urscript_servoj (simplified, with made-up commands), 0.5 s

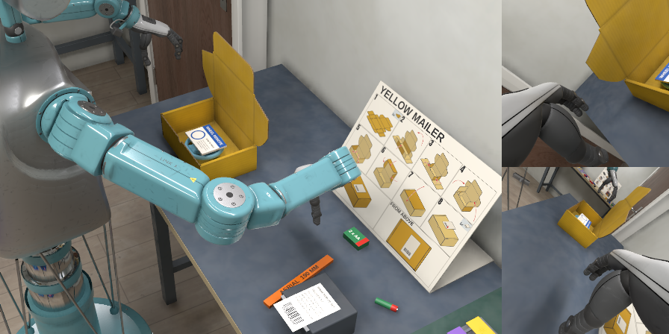R joints 60 66 -60 73 115 -70 -79, 481 -409 116, 3 0 -100, 28 96 1, 87, tips 15 -4 124, 21 97 126, 4 97 125. L joints 46 57 -44 109 56 -56 21, 525 256 154, 7 -11 -99, -92 37 -11, 71, tips 15 -4 124, 22 -90 126, 4 -89 125. Torso joints 330. Base. Camera -305 -1207 1214, 46 59 -66, 79 -62 0
right: servoj([1.0482, 1.1493, -1.0554, 1.2723, 1.9989, -1.2243, -1.3783])
right: rq_move(25)
right: set_thumb([0.015, -0.004, 0.124])
right: set_index([0.021, 0.097, 0.126])
right: set_middle([0.004, 0.097, 0.125])
left: servoj([0.8049, 1.0025, -0.7658, 1.9030, 0.9838, -0.9839, 0.3732])
left: rq_move(68)
left: set_thumb([0.015, -0.004, 0.124])
left: set_index([0.022, -0.090, 0.126])
left: set_middle([0.004, -0.089, 0.125])
set_torso([0.330])
set_base([0.000, 0.000, 0.0000])

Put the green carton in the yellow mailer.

right: servoj([1.0491, 1.1501, -1.0560, 1.2790, 1.9964, -1.2215, -1.3722])
right: set_thumb([0.015, -0.004, 0.125])
right: set_index([0.021, 0.098, 0.125])
right: set_middle([0.004, 0.098, 0.125])
left: servoj([0.8037, 1.0050, -0.7651, 1.8997, 0.9883, -0.9806, 0.3687])
set_base([0.004, -0.135, 0.1612])
